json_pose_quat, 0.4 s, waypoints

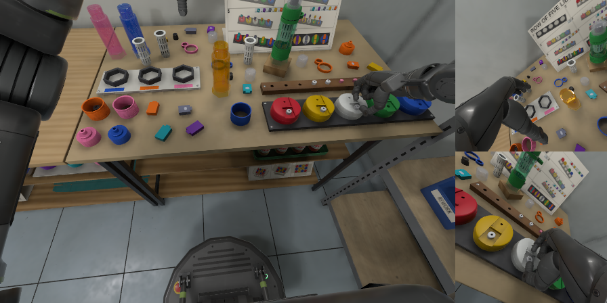R 494 -422 851, 7 0 -100, 100 0 7, 12, tips 17 29 106, 17 67 110, 7 44 74, -10 40 66, -21 39 60. L 604 25 1077, 0 0 -100, -100 0 0, 96, tips 15 12 123, 21 -106 124, 4 -106 125, -13 -107 122, -28 -104 102. Base. Camera 157 -11 1233, 50 -7 -86, -10 -99 2
{"right": {"position": [0.494, -0.422, 0.851], "rotation": [0.024, 0.707, 0.706, 0.023], "gripper": 0.012, "thumb": [0.017, 0.029, 0.106], "index": [0.017, 0.067, 0.110], "middle": [0.007, 0.044, 0.074], "ring": [-0.010, 0.040, 0.066], "little": [-0.021, 0.039, 0.060]}, "left": {"position": [0.604, 0.025, 1.077], "rotation": [0.000, -0.707, 0.707, 0.002], "gripper": 0.096, "thumb": [0.015, 0.012, 0.123], "index": [0.021, -0.106, 0.124], "middle": [0.004, -0.106, 0.125], "ring": [-0.013, -0.107, 0.122], "little": [-0.028, -0.104, 0.102]}, "base": [0.000, 0.000, 0.000]}

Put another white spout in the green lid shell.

{"right": {"position": [0.633, -0.359, 0.845], "rotation": [0.024, 0.707, 0.706, 0.022], "gripper": 0.011, "thumb": [0.017, 0.028, 0.106], "index": [0.017, 0.065, 0.108], "middle": [0.007, 0.044, 0.075], "ring": [-0.010, 0.040, 0.065]}, "left": {"position": [0.604, 0.026, 1.077], "rotation": [0.000, -0.707, 0.707, 0.001]}}
